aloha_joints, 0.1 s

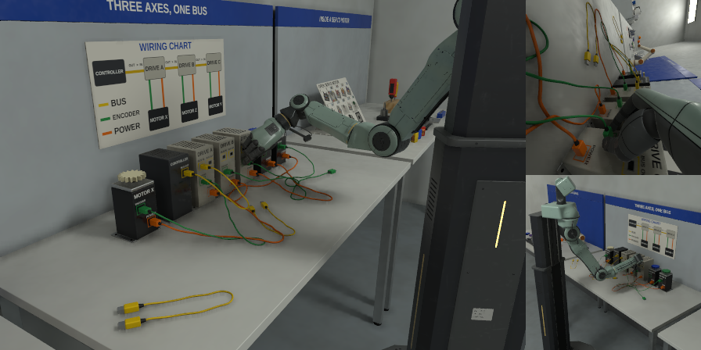R joints -52 26 80 48 -79 -116, 360 609 98, 25 62 -74, -91 41 3, 6, tips 22 39 148, 21 73 151, 9 54 76, -13 52 67. Torso joints 674. Base. Camera -1031 438 521, 94 8 -32, 9 -100 0
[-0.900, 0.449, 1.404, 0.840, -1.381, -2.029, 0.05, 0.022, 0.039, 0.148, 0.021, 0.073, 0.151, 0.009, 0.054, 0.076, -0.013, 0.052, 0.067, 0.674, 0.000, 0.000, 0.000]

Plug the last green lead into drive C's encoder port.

[-0.899, 0.434, 1.424, 0.843, -1.363, -2.012, 0.05, 0.024, 0.039, 0.148, 0.021, 0.074, 0.150, 0.009, 0.054, 0.075, -0.013, 0.051, 0.068, 0.674, 0.000, 0.000, 0.000]
